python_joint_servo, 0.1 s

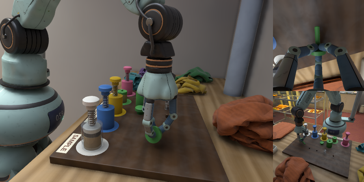R joints 32 31 99 6 43 24, 433 -279 65, 3 -1 -100, 49 -87 2, 9, tips 0 -10 145, 8 4 146, -16 9 146. Torso joints 294. Base. Camera 368 -687 297, 3 95 -31, 100 -2 4
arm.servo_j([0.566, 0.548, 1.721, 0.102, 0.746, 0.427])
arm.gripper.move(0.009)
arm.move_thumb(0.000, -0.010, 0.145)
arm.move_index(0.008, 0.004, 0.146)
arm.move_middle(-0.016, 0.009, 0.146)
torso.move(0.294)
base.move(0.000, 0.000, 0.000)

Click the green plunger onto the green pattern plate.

arm.servo_j([0.565, 0.554, 1.722, 0.102, 0.740, 0.424])
arm.gripper.move(0.000)
arm.move_thumb(0.000, -0.005, 0.143)
arm.move_index(-0.004, 0.002, 0.140)
arm.move_middle(-0.003, 0.004, 0.141)
